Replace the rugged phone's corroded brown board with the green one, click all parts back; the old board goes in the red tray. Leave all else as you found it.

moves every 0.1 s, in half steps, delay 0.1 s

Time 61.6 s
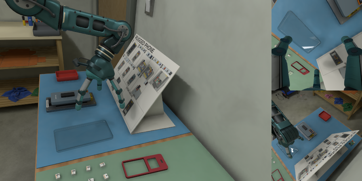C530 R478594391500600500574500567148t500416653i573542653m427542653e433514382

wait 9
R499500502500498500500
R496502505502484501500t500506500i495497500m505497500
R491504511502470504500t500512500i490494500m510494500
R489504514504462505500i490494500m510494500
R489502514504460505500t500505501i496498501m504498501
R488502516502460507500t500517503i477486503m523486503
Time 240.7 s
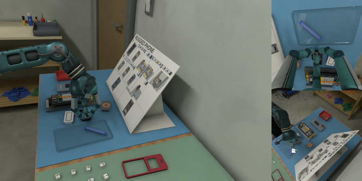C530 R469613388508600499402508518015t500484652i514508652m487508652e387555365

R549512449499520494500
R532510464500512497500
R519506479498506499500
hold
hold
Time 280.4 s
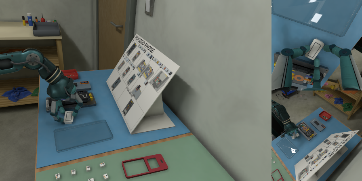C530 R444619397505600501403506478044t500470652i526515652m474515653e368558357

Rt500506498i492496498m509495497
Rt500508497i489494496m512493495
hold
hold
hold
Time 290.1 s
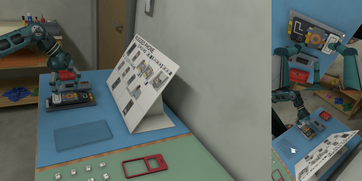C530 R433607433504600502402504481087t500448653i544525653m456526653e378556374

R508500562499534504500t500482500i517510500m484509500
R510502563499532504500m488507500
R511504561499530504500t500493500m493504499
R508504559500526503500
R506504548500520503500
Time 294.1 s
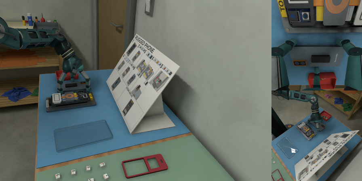C530 R436620453500600500401500514124t500430653i561535653m439535652e389543399

Rt500508500i496498500m505497500
Rt500513500i491495500m510494500
Rt500513500i491495500m511494500
Rt500507500i491495500m511494500
Rt500492500i490494500m500500501
Rt500492500i496497500m501499500
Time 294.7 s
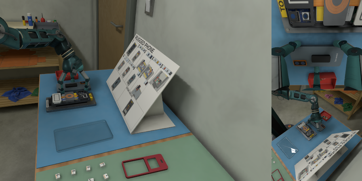C530 R436620453500600500401500514105t500440653i552530653m447531652e389543399

Rt500498500i495497500m507496500
Rt500508500i491495500m514492500
Rt500512500i487492499m518490499
hold
hold
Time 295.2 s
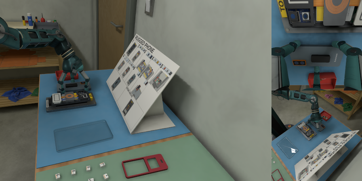C530 R436620453500600500401500514100t500441653i549528653m448530652e389543399

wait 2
R500496500
R501490498
R503474490
R505458476
R507446455
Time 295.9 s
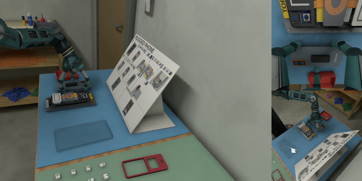C530 R436617452500600500401500514100t500442653i549528652m448530652e388545396

R511444436499498502500
R514460415500496503500
R517480405
R516498407
R515502421
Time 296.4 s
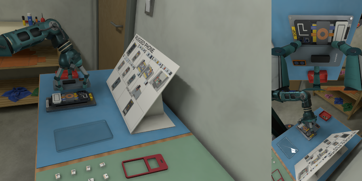C530 R439607435499600501401499512100t500442653i549528652m448530652e385552382

R512504441500498500500
R509504459
R504502478
hold
hold
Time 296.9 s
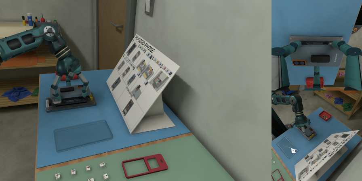C530 R442608421499600501401499511100t500442653i549528652m448530652e381555373

hold
R500520500498502499500
R500536500
R499534502
R500520503
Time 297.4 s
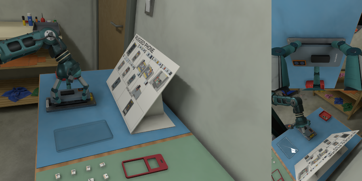C530 R442613421499600500401499512100t500442653i549528652m447530652e381555373

R502510501
R500506500
hold
R500506500
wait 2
R502500501
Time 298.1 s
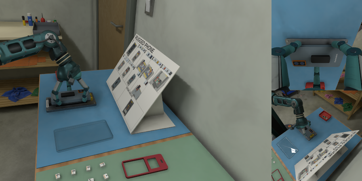C530 R442614421500600501401500512100t500442653i549528652m447530652e381555373

hold
hold
hold
R500500500
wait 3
R500500500
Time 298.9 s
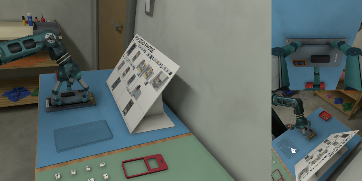C530 R442614421500600500401500512101t500441653i549528653m447531652e381555373

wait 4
Rt500503500i490494500m515491500
Rt500498500i498499501m507496501
Rt500491500i508505501m496502501
Rt500488500i512507500m492505500
Rt500489499i513507499m491505500
Ri508504499m494503500
Rt500499500i503501500m498501500
hold
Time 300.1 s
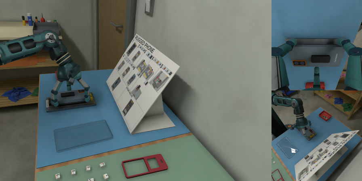C530 R442614421500600500401500512126t500429652i562536653m438536653e381555373

Ri499500500
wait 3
R500488500
R498478499
R498472499
R499472502
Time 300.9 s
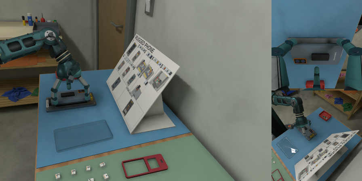C530 R442611421500600500401500512125t500429653i561535653m439536653e381555373

R497478510
R491488521498500499500
R485496539498502499500
R481498551
R482504547
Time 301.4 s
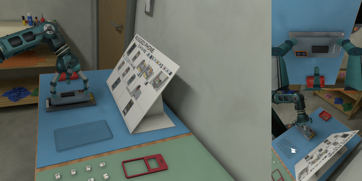C530 R439607428500600500401500513125t500429653i561535653m439536653e382554377

R489508532
R495514514
R499516504
R500516500
R500512500
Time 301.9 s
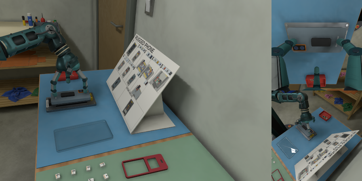C530 R438610432500600500401500513125t500429653i561535653m439536653e383553380

R500510500
R500510500
R498514499
R498518499
R498522499
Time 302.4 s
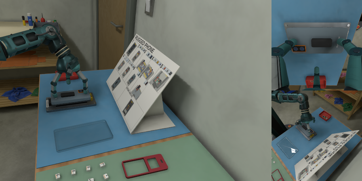C530 R438611432501600499401501513125t500430653i562536652m439536653e383553381

R498526499t500499500
R497528498i498499501
R497530498
R497520498i497498502
R497508498t500498500
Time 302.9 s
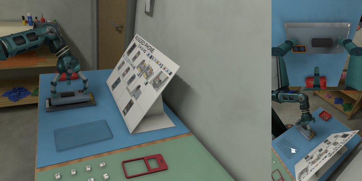C530 R438612432501600498401502513126t500430652i563536651m439536653e383553382

R498496496
R500488497i497498502
R498486499
Rt500501500i500500499
Ri501501499
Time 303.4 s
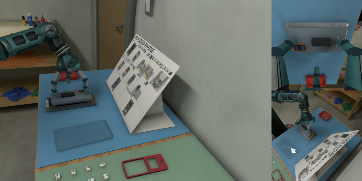C530 R437609432500600500401500513124t500429653i559534654m439536653e383553380

hold
hold
hold
R502500501
hold
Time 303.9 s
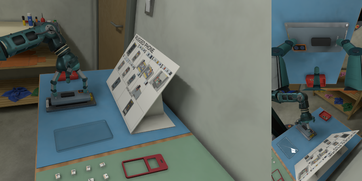C530 R438610432500600500401500513124t500429652i560535653m439536653e383553380

hold
hold
R500482500t500497500i503502500m498501500
R498462499t500491500i508505500m493504500
R492442497t500487500i512507500m489507500
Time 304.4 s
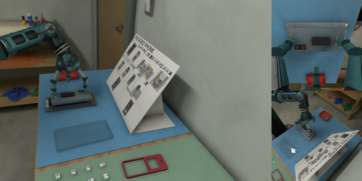C530 R438606432500600500401500513131t500426653i564537653m436537653e383553380

R483434492
R470428487
R459428484
R459436484
R465448486
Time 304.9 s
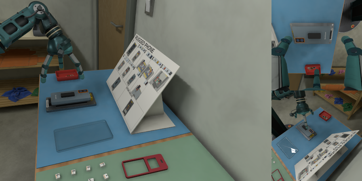C530 R431590430501600500401501513148t500416652i573542653m427542653e381554379

R476462489
R485472493
R492484497
hold
hold
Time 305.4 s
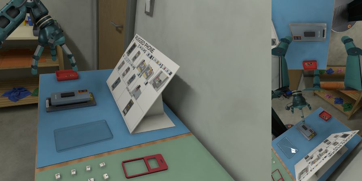C530 R426582427500600500401500513148t500416652i573542653m427542653e379554379

hold
hold
R500500500
hold
hold
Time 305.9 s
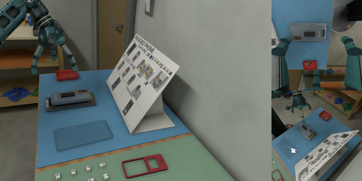C530 R426582427500600500401500513148t500416652i573542653m427542653e379554379

hold
hold
hold
hold
hold
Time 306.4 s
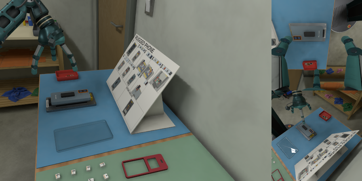C530 R426582427500600500401500513148t500416652i573542653m427542653e379554379

done
